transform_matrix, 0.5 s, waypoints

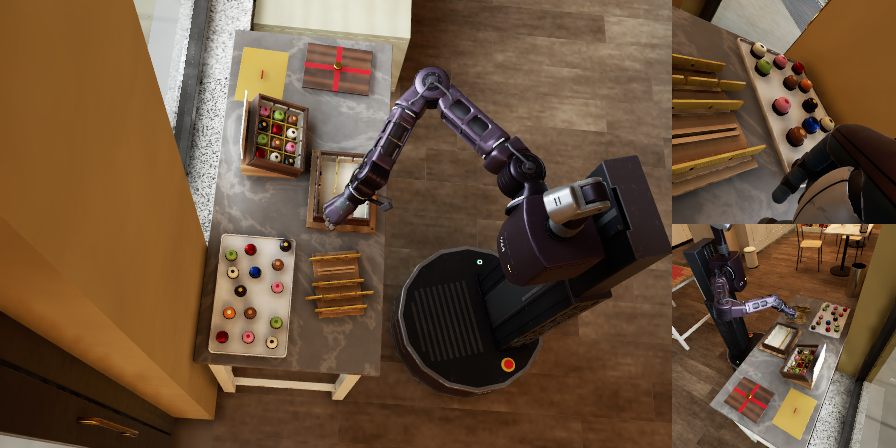R 498 -194 904, 4 1 -100, 90 44 5, 6, tips 13 26 104, 13 53 106, 5 36 62, -8 34 55, -18 33 50. Base. Camera 760 400 2683, -14 -32 -94, -98 20 8
matrix: -0.441 0.896 0.045 0.498 0.897 0.441 0.014 -0.194 -0.008 0.046 -0.999 0.904; gripper: 0.006; thumb: 0.013 0.026 0.104; index: 0.013 0.053 0.106; middle: 0.005 0.036 0.062; ring: -0.008 0.034 0.055; little: -0.018 0.033 0.050
base: 0.000 0.000 0.000

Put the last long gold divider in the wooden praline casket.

matrix: -0.874 0.487 0.013 0.520 0.487 0.873 0.011 -0.087 -0.006 0.016 -1.000 0.903; index: 0.013 0.053 0.105; middle: 0.005 0.037 0.062; little: -0.018 0.033 0.049
